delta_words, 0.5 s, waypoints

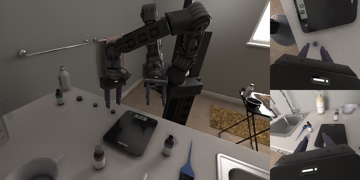R 124 350 533, -3 44 -90, -100 0 3, 61. L -74 401 574, 1 100 0, -77 0 -63, 46. Camera 456, 4 48 88, 100 -8 0

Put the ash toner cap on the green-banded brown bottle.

R right 0 L down 12 tipaway 0
